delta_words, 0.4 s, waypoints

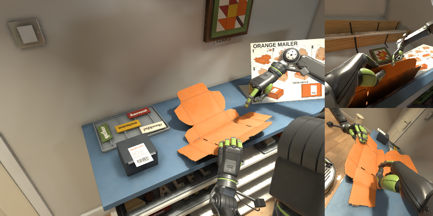R 386 521 749, -10 99 -10, -95 -13 -29, 0, tips 33 78 94, 29 110 121, 6 40 64, -10 37 59, -22 37 55. L 245 561 548, 30 22 93, -7 98 -21, 0, tips 28 -51 120, 22 -59 127, 4 -51 124, -12 -45 120, -28 -50 109. Base. Camera 620, -2 58 82, 100 4 0

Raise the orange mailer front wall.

R left 30 down 49 near 19 tipleft 2t500500500i500500500m500500499r500500500l500500500 L right 3 down 48 near 5 tipaway 10 tipleft 6 open 1t493479488i497525489m500505497r500500500l500500500 B500500500
